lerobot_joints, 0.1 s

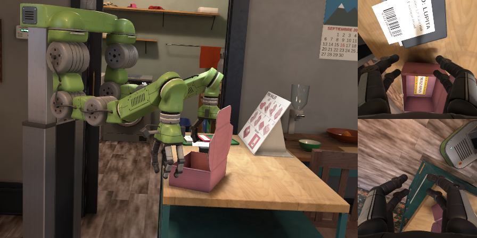R joints 17 4 75 39 75 -164 -82, 534 -332 975, 0 1 -100, -77 64 1, 39, tips 18 -28 146, 18 28 147, -18 28 147, -18 -28 147. L joints -4 -11 91 35 66 -154 -108, 513 160 967, 0 -1 -100, 100 4 0, 76, tips 18 46 147, 18 -46 147, -18 -46 147, -18 46 146. Torso joints 695. Base. Camera 976 -1470 1364, -34 92 -18, 93 35 6
{"right_j1.pos": 16.6, "right_j2.pos": 4.4, "right_j3.pos": 74.7, "right_j4.pos": 38.8, "right_j5.pos": 74.6, "right_j6.pos": -163.9, "right_j7.pos": -82.4, "right_grip.pos": 31, "right_thumb_x.pos": 18.5, "right_thumb_y.pos": -27.6, "right_thumb_z.pos": 146.3, "right_index_x.pos": 18.4, "right_index_y.pos": 27.5, "right_index_z.pos": 146.7, "right_middle_x.pos": -18.4, "right_middle_y.pos": 27.7, "right_middle_z.pos": 146.6, "right_ring_x.pos": -18.4, "right_ring_y.pos": -27.7, "right_ring_z.pos": 146.6, "left_j1.pos": -4.4, "left_j2.pos": -10.9, "left_j3.pos": 91.3, "left_j4.pos": 34.5, "left_j5.pos": 65.8, "left_j6.pos": -153.6, "left_j7.pos": -108.2, "left_grip.pos": 60, "left_thumb_x.pos": 18.4, "left_thumb_y.pos": 45.9, "left_thumb_z.pos": 146.5, "left_index_x.pos": 18.4, "left_index_y.pos": -46.3, "left_index_z.pos": 146.6, "left_middle_x.pos": -18.4, "left_middle_y.pos": -46.3, "left_middle_z.pos": 146.5, "left_ring_x.pos": -18.4, "left_ring_y.pos": 46.0, "left_ring_z.pos": 146.3, "t1.pos": 695.2, "forward.pos": 0.0, "left.pos": 0.0, "turn_left.pos": 0.0}

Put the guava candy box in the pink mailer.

{"right_j1.pos": 16.6, "right_j2.pos": 4.4, "right_j3.pos": 74.7, "right_j4.pos": 38.9, "right_j5.pos": 74.5, "right_j6.pos": -163.9, "right_j7.pos": -82.3, "right_grip.pos": 31, "right_thumb_x.pos": 18.5, "right_thumb_y.pos": -28.2, "right_thumb_z.pos": 146.7, "right_index_x.pos": 18.4, "right_index_y.pos": 27.9, "right_index_z.pos": 146.8, "right_middle_x.pos": -18.4, "right_middle_y.pos": 28.0, "right_middle_z.pos": 146.7, "right_ring_x.pos": -18.4, "right_ring_y.pos": -28.2, "right_ring_z.pos": 146.8, "left_j1.pos": 2.0, "left_j2.pos": -8.6, "left_j3.pos": 89.4, "left_j4.pos": 34.1, "left_j5.pos": 65.2, "left_j6.pos": -153.6, "left_j7.pos": -110.9, "left_grip.pos": 61, "left_thumb_x.pos": 18.4, "left_thumb_y.pos": 45.3, "left_thumb_z.pos": 146.5, "left_index_x.pos": 18.4, "left_index_y.pos": -46.9, "left_index_z.pos": 146.5, "left_middle_x.pos": -18.4, "left_middle_y.pos": -46.6, "left_middle_z.pos": 146.5, "left_ring_x.pos": -18.4, "left_ring_y.pos": 45.5, "left_ring_z.pos": 146.3, "t1.pos": 695.2, "forward.pos": 0.0, "left.pos": -0.1, "turn_left.pos": 0.0}
